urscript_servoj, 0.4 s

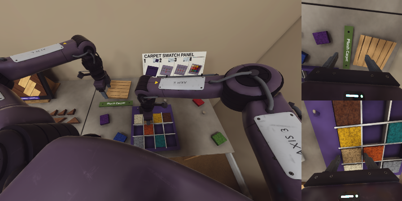R joints 96 -16 -113 80 -67 10 72, 371 147 866, -1 0 -100, -90 -43 1, 73. L joints 117 81 -122 103 -84 3 47, 411 445 941, 0 0 -100, 90 44 0, 85. Torso joints 735. Base. Head 22 55. Camera 123 31 1436, 54 21 -82, 37 -93 0
servoj([1.6767, -0.2878, -1.9669, 1.3995, -1.1642, 0.1734, 1.2569]) # right
rq_move(86) # right
servoj([2.0426, 1.4150, -2.1239, 1.7953, -1.4650, 0.0443, 0.8151]) # left
rq_move(59) # left
set_torso([0.735])
set_base([0.000, 0.000, 0.0000])
set_head([0.3801, 0.9520])

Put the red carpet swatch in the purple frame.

servoj([1.7141, -0.2576, -1.9349, 1.4336, -1.1875, 0.1894, 1.2491]) # right
rq_move(73) # right
servoj([2.0425, 1.4151, -2.1237, 1.7960, -1.4651, 0.0441, 0.8161]) # left
